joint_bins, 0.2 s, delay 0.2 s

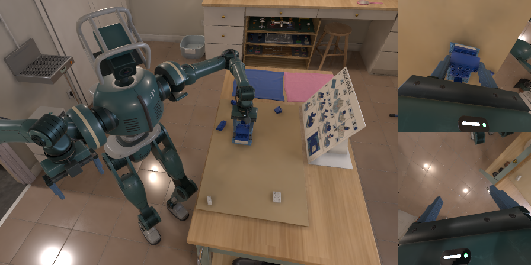R joints -5 127 34 101 -47 105 -150, 339 -340 378, 0 0 -100, 0 100 0, 110. L joints 80 83 -78 121 -90 93 -17, 354 366 104, -1 1 -100, -82 -58 0, 63. Torso joints 390. Base. Camera 913 -365 1008, -54 45 -71, 68 74 -5

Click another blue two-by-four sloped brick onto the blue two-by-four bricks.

128 128 128 128 128 128 128 255 124 129 126 128 125 123 127 122 128 128 128 128
